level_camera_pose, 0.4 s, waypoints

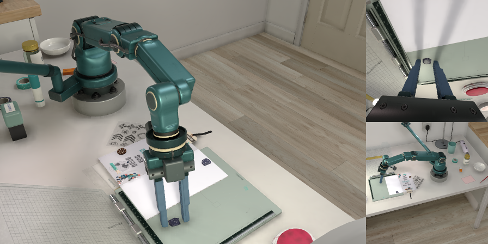R -14 546 445, 8 97 -25, 96 0 29, 29. Camera 1319, 0 59 80, 100 0 0
R496637361508597475596500529029

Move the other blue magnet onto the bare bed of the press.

R511629394506599486590500543026
